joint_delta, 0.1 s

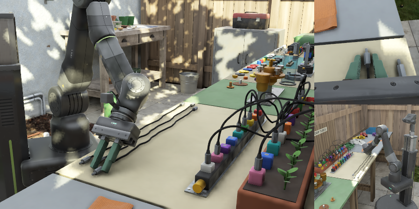R joints 72 33 104 -65 47 -61, 48 -529 17, -56 -43 -71, -61 79 0, 24. Torso joints 265. Base. Camera -136 -1300 405, 38 88 -28, 92 -39 1

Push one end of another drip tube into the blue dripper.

R500500500500500500476 B500500500
